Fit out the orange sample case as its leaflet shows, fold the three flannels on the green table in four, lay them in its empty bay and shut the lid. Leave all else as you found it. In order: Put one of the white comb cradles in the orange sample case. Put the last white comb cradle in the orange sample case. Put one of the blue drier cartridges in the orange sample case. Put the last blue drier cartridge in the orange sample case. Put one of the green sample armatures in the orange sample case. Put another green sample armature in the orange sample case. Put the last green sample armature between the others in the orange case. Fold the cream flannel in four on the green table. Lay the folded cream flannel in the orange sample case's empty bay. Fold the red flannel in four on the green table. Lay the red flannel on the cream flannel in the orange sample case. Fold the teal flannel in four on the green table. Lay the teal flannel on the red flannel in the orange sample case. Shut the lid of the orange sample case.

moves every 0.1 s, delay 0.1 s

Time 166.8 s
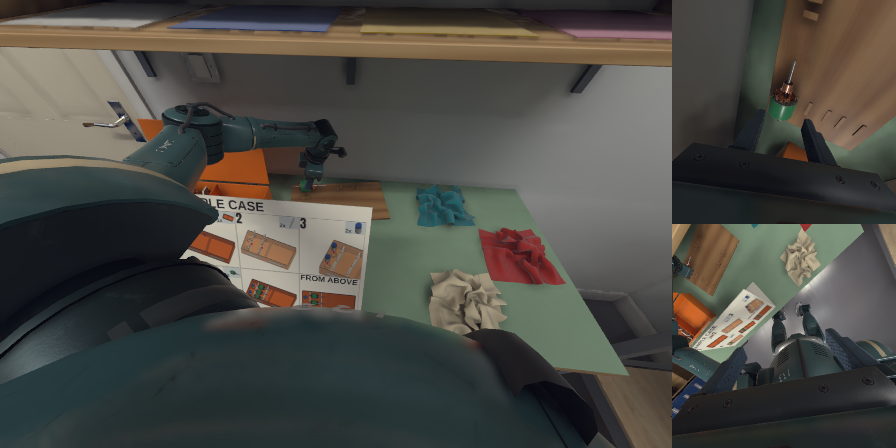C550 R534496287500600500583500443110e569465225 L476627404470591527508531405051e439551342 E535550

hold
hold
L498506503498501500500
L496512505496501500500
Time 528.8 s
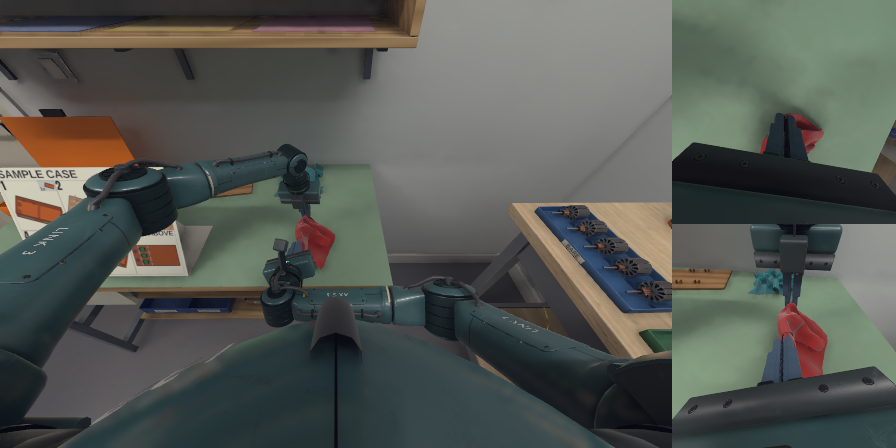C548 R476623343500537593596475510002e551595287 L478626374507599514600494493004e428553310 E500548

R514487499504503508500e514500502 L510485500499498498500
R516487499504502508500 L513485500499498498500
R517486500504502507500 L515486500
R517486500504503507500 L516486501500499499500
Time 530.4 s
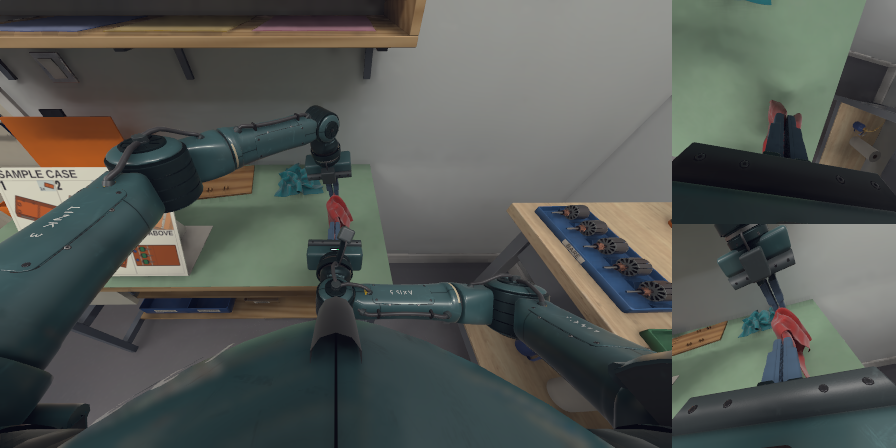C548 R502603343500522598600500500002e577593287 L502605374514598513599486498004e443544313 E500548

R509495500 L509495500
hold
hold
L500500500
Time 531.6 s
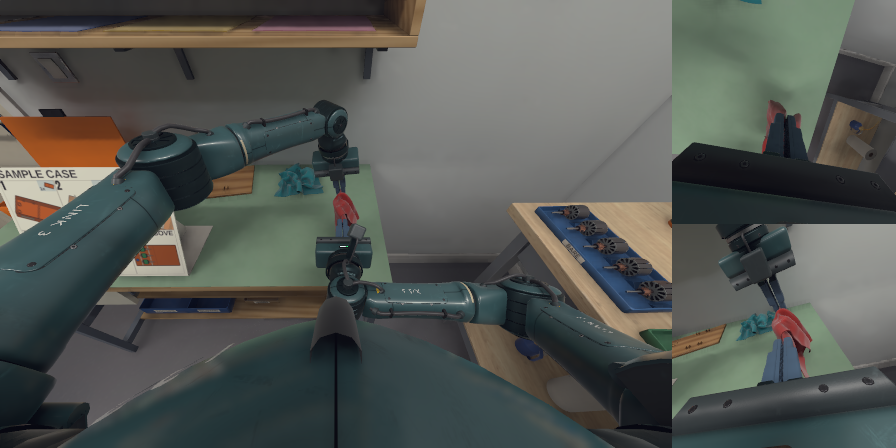C548 R505601343500521598600500500002e580592287 L505604374514598513599486498004e445544313 E500548

hold
hold
hold
hold
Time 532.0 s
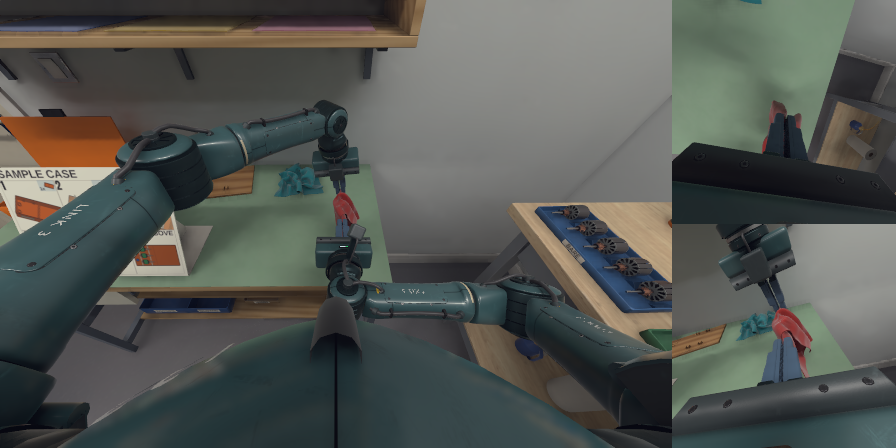C548 R505601343500521598600500500002e580592287 L505604374514598513599486498004e445544313 E500548

hold
hold
hold
hold
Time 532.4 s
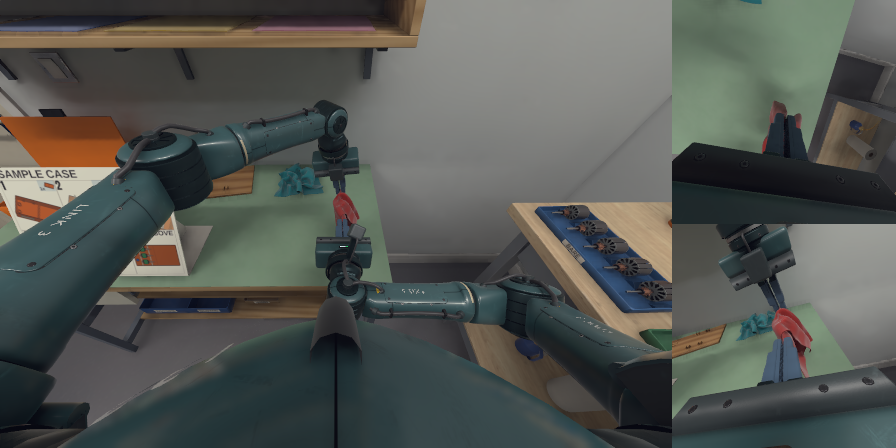C548 R505601343500521598600500500002e580592287 L505604374514598513599486498004e445544313 E500548

hold
hold
hold
hold
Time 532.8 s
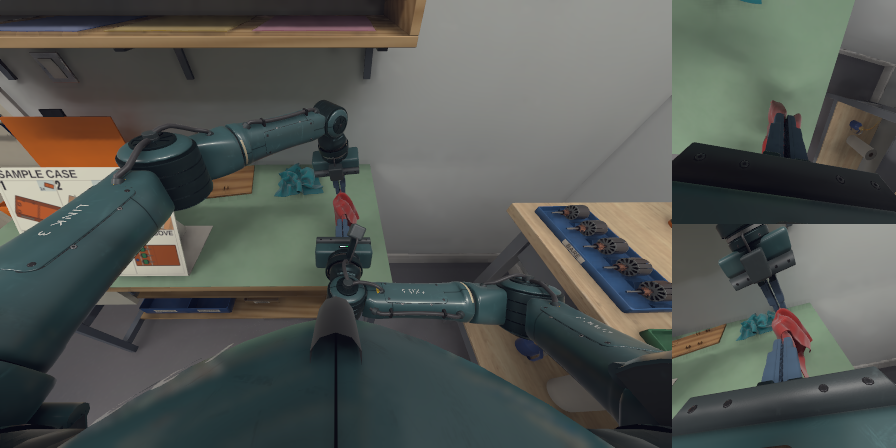C548 R505601343500521598600500500002e580592287 L505604374514598513599486498004e445544313 E500548

hold
hold
hold
hold
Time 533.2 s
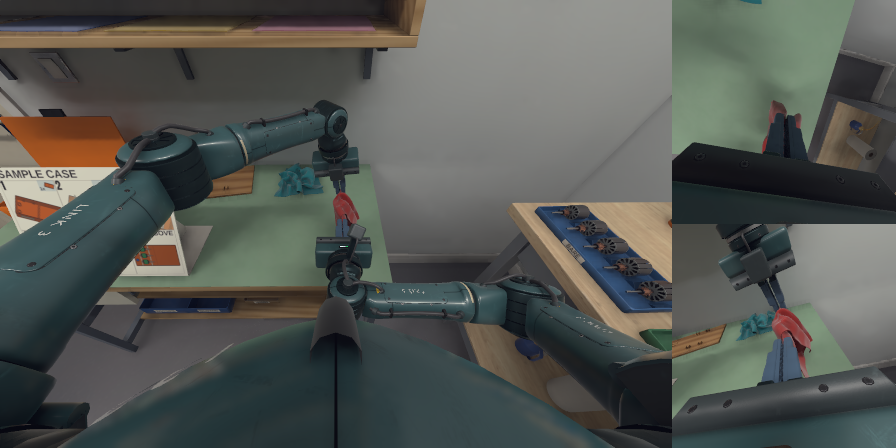C548 R505601343500521598600500500002e580592287 L505604374514598513599486498004e445544313 E500548

hold
hold
hold
R500500498
R500500496
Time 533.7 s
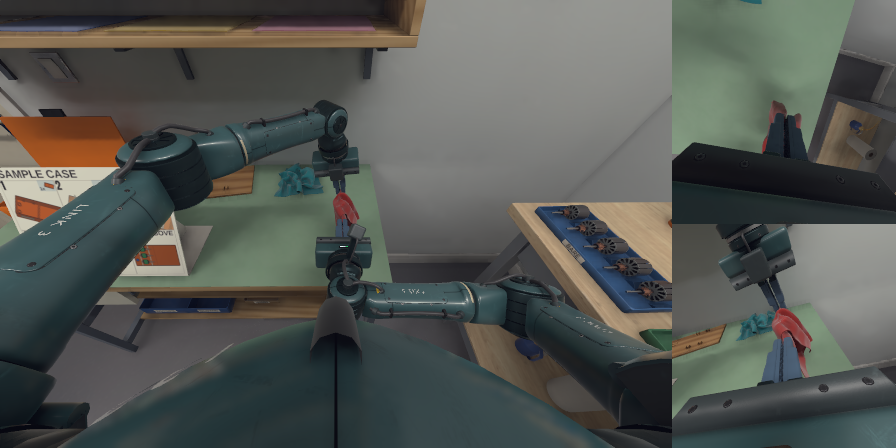C548 R505601343500521598600500500002e580592287 L505604374514598513599486498004e445544313 E500548

R500500495
R500500495
R500501495
R500501495
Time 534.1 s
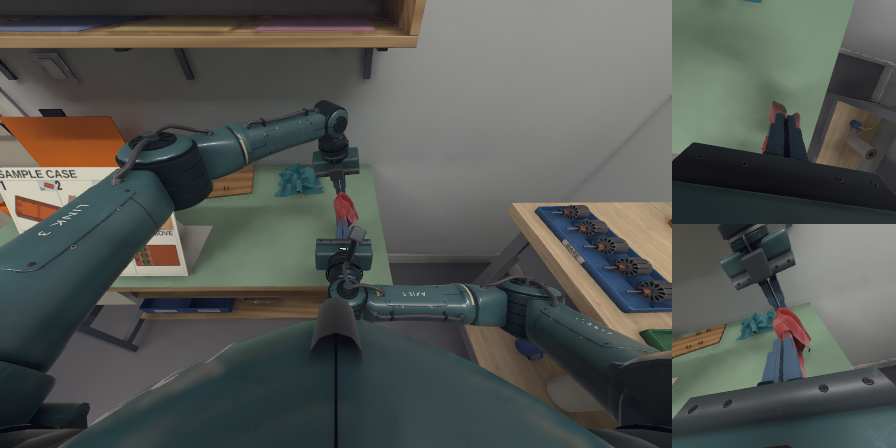C548 R505601341500521598600500500002e580593286 L505604373514598513599486498004e445544313 E500548

R500500495
hold
hold
L499500503
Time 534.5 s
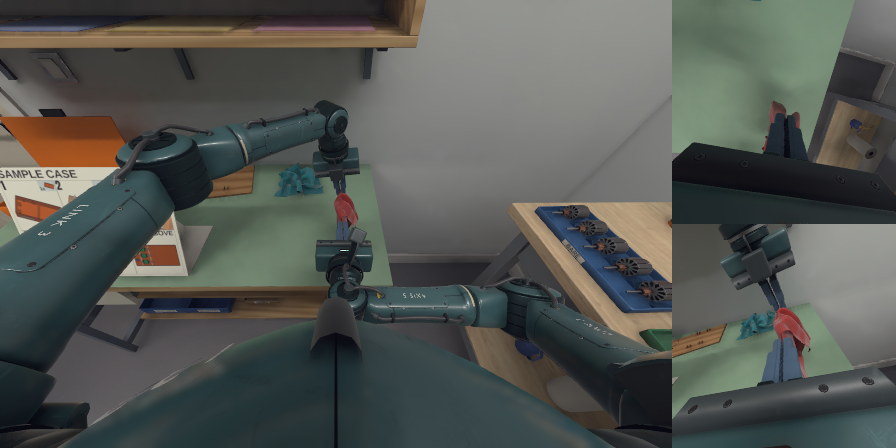C548 R505601341500521598600500500002e580593286 L505604373514598512599486498004e445544313 E500548

hold
hold
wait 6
R504502497 L504502502
R509505498 L509504501
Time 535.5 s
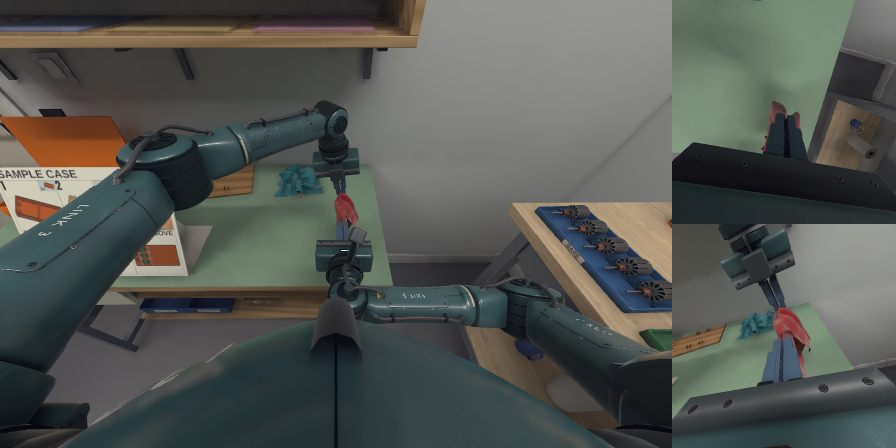C548 R505601341500521598600500500002e580593286 L505604373514598512599486498004e446544313 E500548

R512506498e512497497 L512505499
R511506498e511497498 L510505499
R502506498 L502507500
R494508499499500500500 L494509501
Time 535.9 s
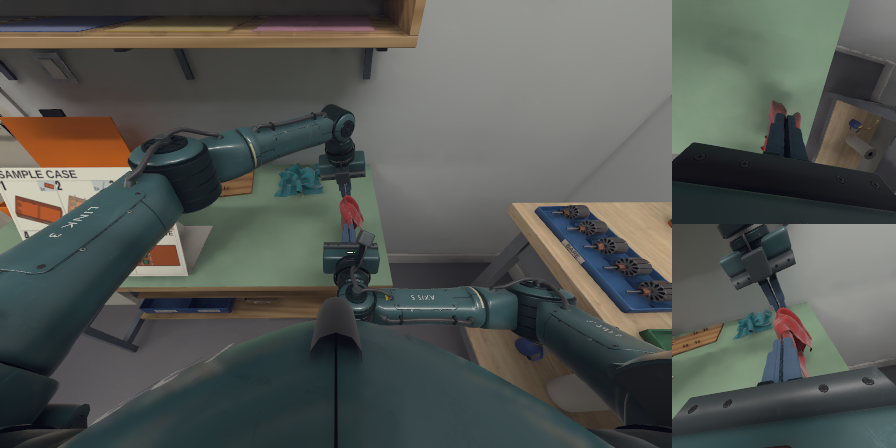C548 R509603341500521598600500500002e584592285 L509606373514598513599486498004e449545312 E500548

R489509499 L489510501
R489509499498500500500 L488509501
R488508499 L487507501501500500500
R487506499499500499500 L486506501
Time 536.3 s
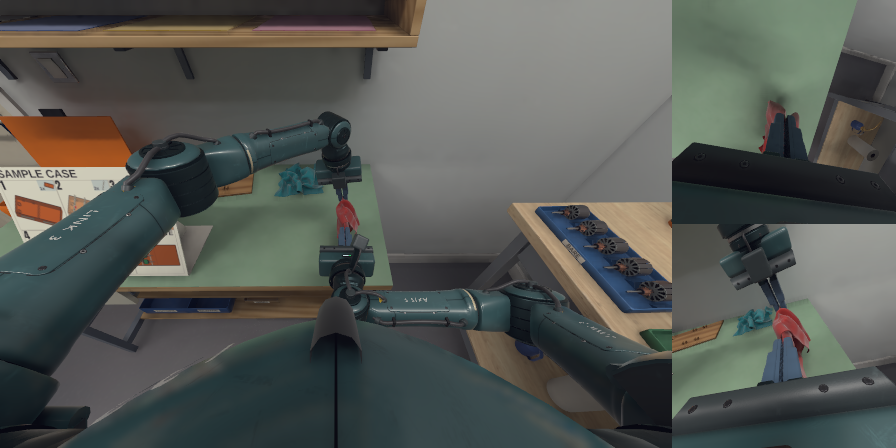C548 R505607340500523597600500500002e579594285 L505609372514598513599486498004e445547312 E500548

R485505499499500498500 L485506501e488499501
R485505499498499498500 L485505501
R485505499 L485504501500500501500
R486505499499499499500e486501503 L485505501
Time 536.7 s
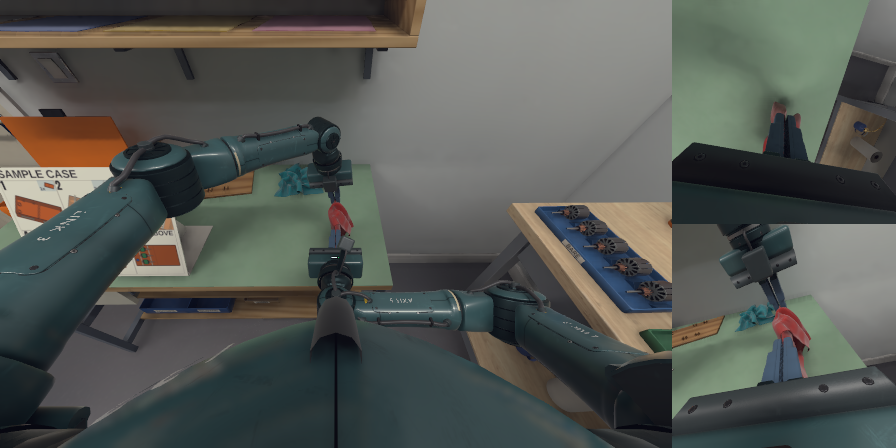C548 R500609341500524597600498500002e575595285 L500612372514598514599487498004e441547312 E500548

R486505498499500498500e485500504 L485505501
R485505499498500498500 L485505501
R486505499498499497500 L486505501501500501500
R487505498498499496500 L487506501
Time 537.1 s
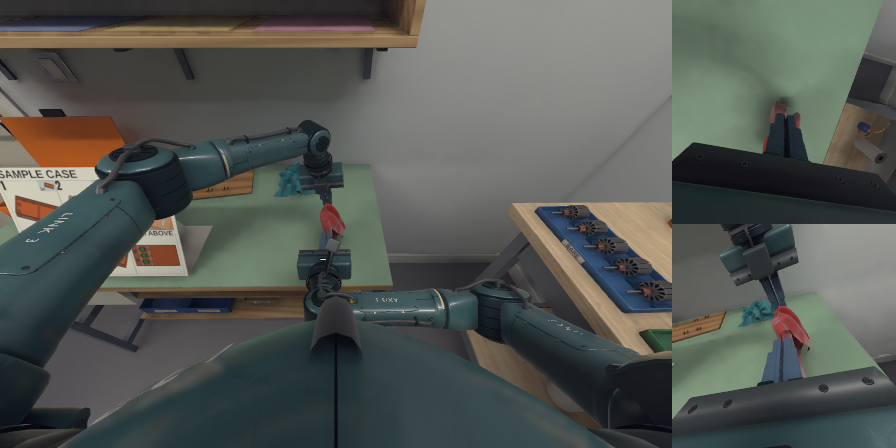C548 R494611341500526597600495501002e568596286 L494614372513598513599487498004e435548312 E500548

R488506498498499496500 L487506501
R487506499498498497500 L487506502500499501500
R487506499498498496500 L487505502
R487506498498499496500 L487505501500500501500
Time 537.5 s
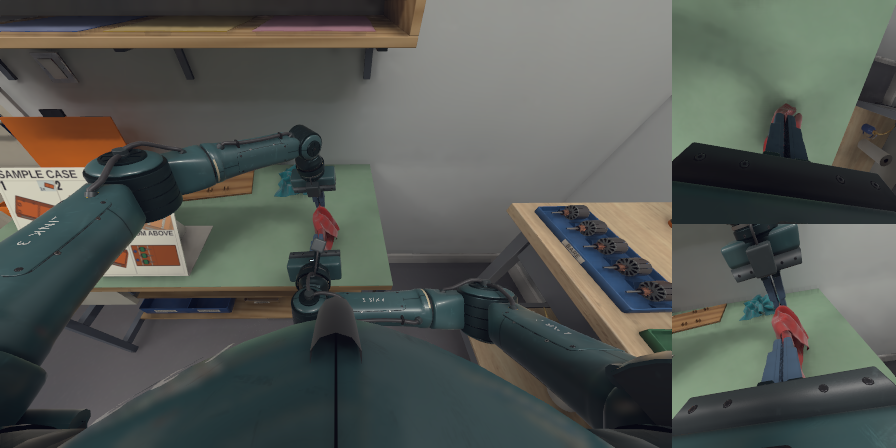C548 R489613341500528596600490503002e564596287 L489616372512598514599489498004e432549311 E500548

R487508498498499496500 L487507501
R487509498497498495500 L487509501501500501500
R487509498497498495500 L487509501
R487509498497498495500 L487509502
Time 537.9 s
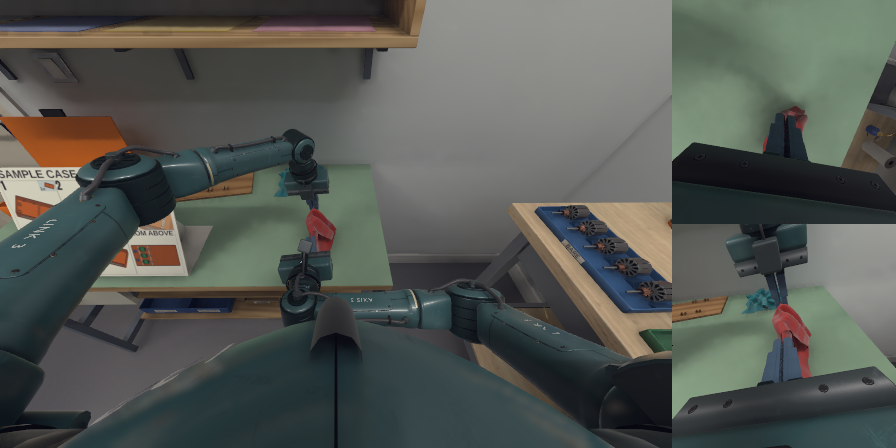C548 R484617341500531595598484505002e558596286 L484619372510599514599490498004e428551310 E500548

R487510498497498495500 L487509502500500501500
R488510499497498495500e488497502 L487509502
R488510498497498494500 L487510501501499502500
R488511498498497493500 L488511501
